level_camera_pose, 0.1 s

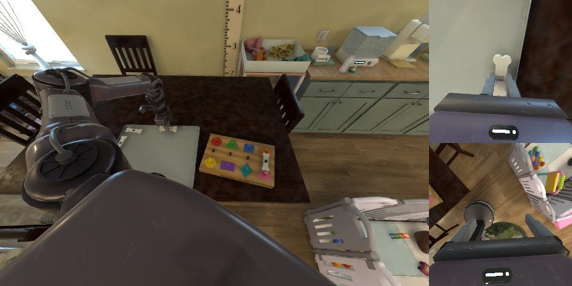R 550 368 4, 0 100 0, 82 0 -57, 110. L -269 628 543, 0 100 1, 4 -1 100, 24. Base. Head 35 55. Camera 670, 0 82 57, 100 0 0
R637592251500600500582500443110 L433657386500600501504499600024 B500500500 E500500

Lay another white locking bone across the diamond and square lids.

L437648384500600500514500599019 E499500
